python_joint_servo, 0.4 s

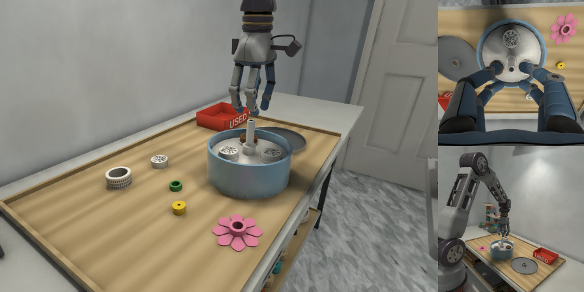R joints -17 18 112 0 51 -73, 759 139 190, -1 -1 -100, 0 100 -1, 28, tips 18 -22 147, 18 21 146, -18 22 147, -18 -22 146. Torso joints 361. Base. Camera 509 640 362, 50 -75 -44, -83 -56 1
arm.servo_j([-0.296, 0.314, 1.953, -0.005, 0.884, -1.272])
arm.gripper.move(0.028)
arm.move_thumb(0.018, -0.022, 0.147)
arm.move_index(0.018, 0.021, 0.146)
arm.move_middle(-0.018, 0.022, 0.147)
arm.move_ring(-0.018, -0.022, 0.146)
torso.move(0.361)
base.move(0.000, 0.000, 0.000)

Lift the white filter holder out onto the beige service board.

arm.servo_j([-0.295, 0.331, 1.969, -0.001, 0.850, -1.276])
arm.move_index(0.018, 0.022, 0.146)
arm.move_middle(-0.018, 0.022, 0.146)
